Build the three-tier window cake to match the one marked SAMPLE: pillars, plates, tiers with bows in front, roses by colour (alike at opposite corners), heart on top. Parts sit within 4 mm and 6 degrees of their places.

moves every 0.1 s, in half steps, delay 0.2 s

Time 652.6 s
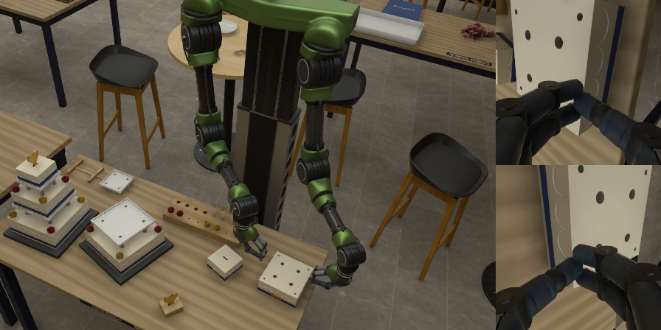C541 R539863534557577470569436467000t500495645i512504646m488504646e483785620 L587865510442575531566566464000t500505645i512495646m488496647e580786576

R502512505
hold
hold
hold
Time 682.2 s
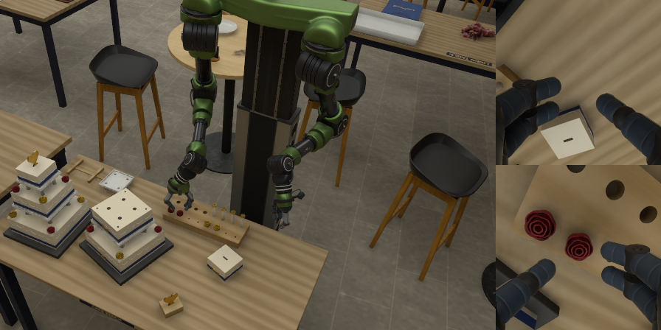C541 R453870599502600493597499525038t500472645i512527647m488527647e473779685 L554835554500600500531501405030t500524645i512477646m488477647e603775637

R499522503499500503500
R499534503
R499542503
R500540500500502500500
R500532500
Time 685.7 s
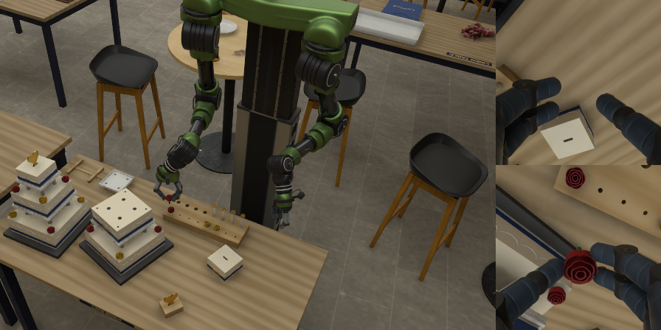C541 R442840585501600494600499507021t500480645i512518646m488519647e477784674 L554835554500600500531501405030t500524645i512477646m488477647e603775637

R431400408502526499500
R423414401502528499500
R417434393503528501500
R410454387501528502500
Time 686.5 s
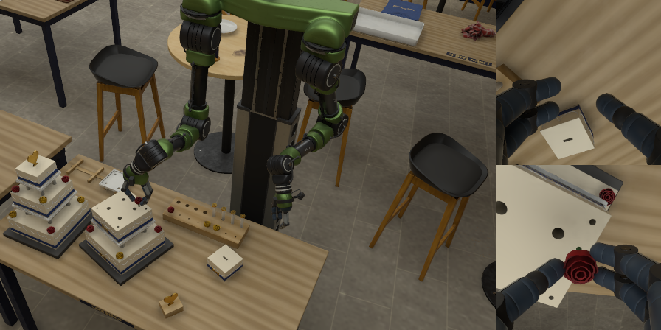C541 R417818552500600495598499478021t500480645i512518646m488519647e465787628 L554835554500600500531501405030t500524645i512477646m488477647e603775637

R437514423497516503500
R458522451
R479522477496506502500
R492516493
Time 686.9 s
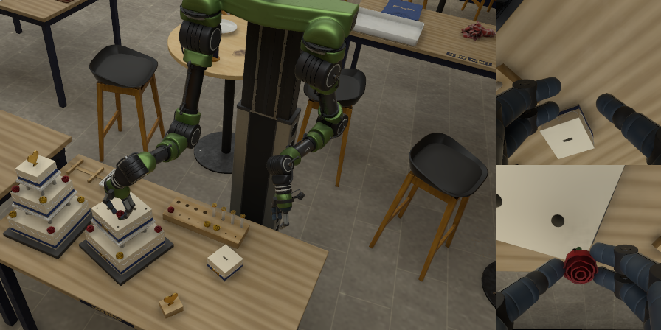C541 R406820538498600494595500468021t500480645i512518646m488519647e457783613 L553835554500600501531501405030t500524645i512477646m488477647e603775637

R499506498498502501500
hold
hold
hold
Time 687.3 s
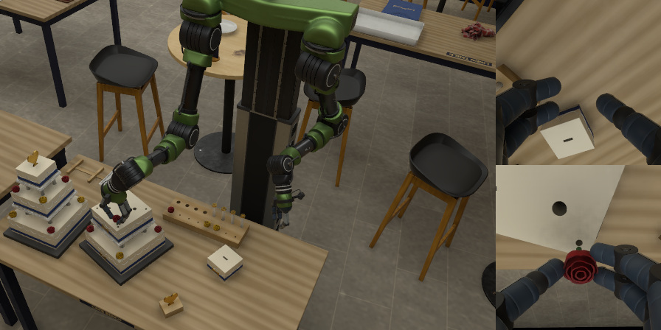C541 R405822537498600494594500467021t500480645i512518646m488519647e457783612 L554835554500600500531501405030t500524645i512477646m488477647e603775637

R499502503499500498500
R497506503498500495500
R498512505
R500516504
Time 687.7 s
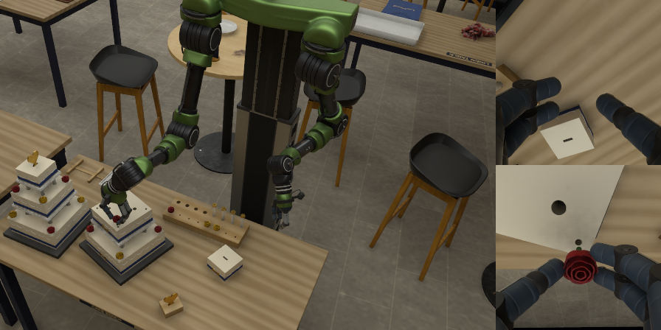C541 R404823537498600493594499467021t500480645i512518646m488519647e457783612 L554835554500600501531501405030t500524645i512477646m488477647e603775637

R502518504
R501520502
R501524502
R501528502
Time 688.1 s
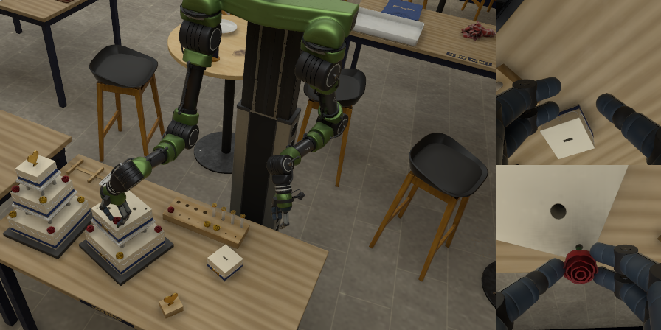C541 R404826537500600493594498467021t500480645i512518646m488519647e457783613 L554835554500600501531501405030t500524645i512477646m488477647e603775637

R501526502
R501522502
R501514502500500500500
hold
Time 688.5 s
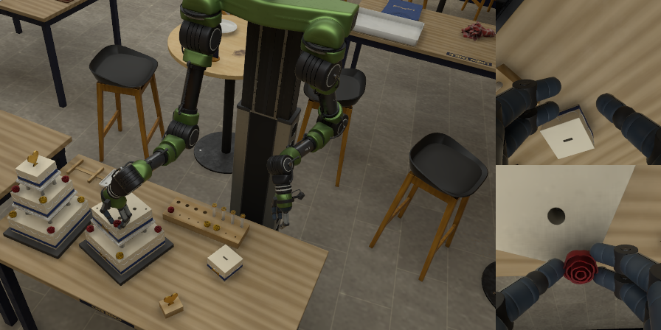C541 R404830537500600493594498467021t500480645i512518646m488519647e457783613 L554835554500600501531501405030t500524645i512477646m488477647e603775637

hold
Ri500495499m500492497
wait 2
R501500502t500504499i500498499m500496499
R501498502t500499500i500500499m500500501
Rt500498500i500501500m500502500
Rt500497500i500503500m500503500
Rt500497500i500504500m500504499
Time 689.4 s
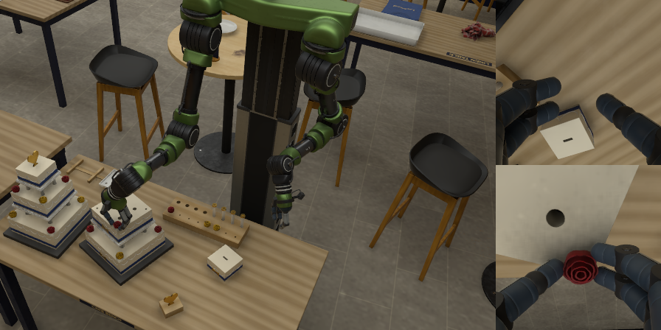C541 R404831537500600493594498467024t500479645i512519646m488520647e457783613 L554835554500600501531501405030t500524645i512477646m488477647e603775637

Rt500494500i500507500m500506500
hold
hold
Rm500502500
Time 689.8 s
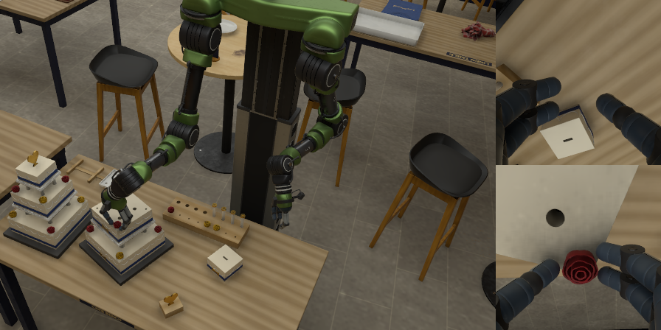C541 R404831537500600493594498467035t500473645i512525646m488525647e457783613 L554835554500600501531501405030t500524645i512477646m488477647e603775637

hold
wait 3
R502486504
R502474504
R507462510
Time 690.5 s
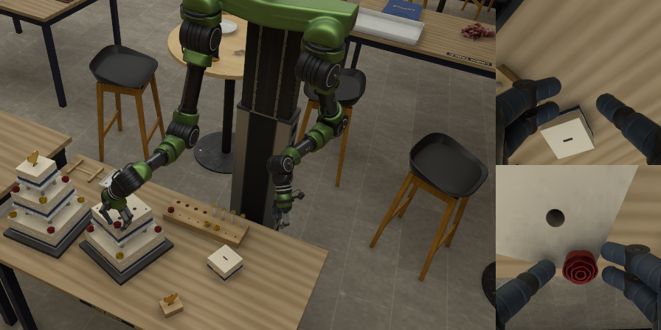C541 R404830537500600493594498467038t500472645i512527646m488527647e457783613 L554835554500600501531501405030t500524645i512477646m488477647e603775637

R513458518
R528466542
R541478567501500502500
R557488593
